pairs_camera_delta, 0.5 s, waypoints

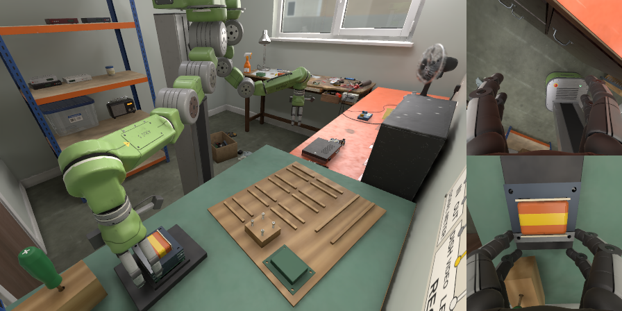R -211 232 479, 4 84 54, 72 35 -60, 93, tips 19 -54 146, 18 54 146, -18 46 147, -18 -48 147. L 380 -223 1325, 3 84 54, -21 53 -82, 126, tips 18 74 147, 18 -74 147, -18 -74 147, -18 74 147. Base. Camera 1378, -3 -84 -54

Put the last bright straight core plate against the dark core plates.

R: position x=+0 y=+0 z=+0 grip=+9 thumb thumb_x=+0 thumb_y=-5 thumb_z=+0 index index_x=+0 index_y=+5 index_z=+0 middle middle_x=+0 middle_y=+6 middle_z=+0 ring ring_x=+0 ring_y=-6 ring_z=+0 | L: position x=+0 y=+0 z=+0 | base forward=+0 left=+0 turn_left=+0.0
